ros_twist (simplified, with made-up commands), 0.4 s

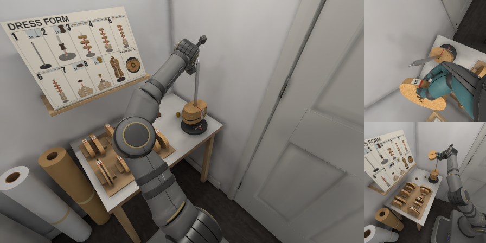R 498 -426 411, 86 -51 -6, -23 -27 -93, 7, tips 12 25 104, 13 53 105, 5 38 52. Base. Camera -1 99 717, 52 -52 -67, -71 -71 0

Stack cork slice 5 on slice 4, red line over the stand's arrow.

twist: {linear: {x: -0.105, y: -0.092, z: 0.040}, angular: {x: 0.44, y: -0.49, z: -0.47}}
gripper: {position: 0.000}
thumb: {thumb_x: 0.000, thumb_y: 0.000, thumb_z: 0.000}
index: {index_x: 0.000, index_y: 0.000, index_z: 0.000}
middle: {middle_x: 0.000, middle_y: 0.000, middle_z: 0.000}
cmd_vel: {linear: {x: 0.000, y: 0.000}, angular: {z: 0.000}}
